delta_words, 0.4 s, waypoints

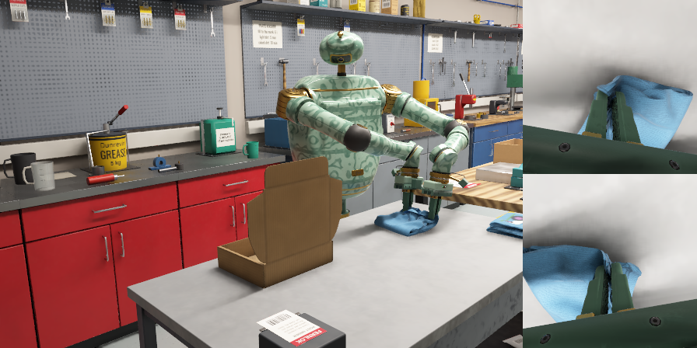R 527 477 1686, -10 98 -16, 82 17 55, 6. L 588 477 1586, -17 98 -8, -81 -18 -55, 8. Base. Camera 525, -1 19 98, 100 4 0

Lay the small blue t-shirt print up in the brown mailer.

R left 2 up 13 near 1 tipaway 1 tipright 1 close 2 L left 2 up 12 near 2 tipaway 1 cw 1 tipright 1 close 3 B500500500
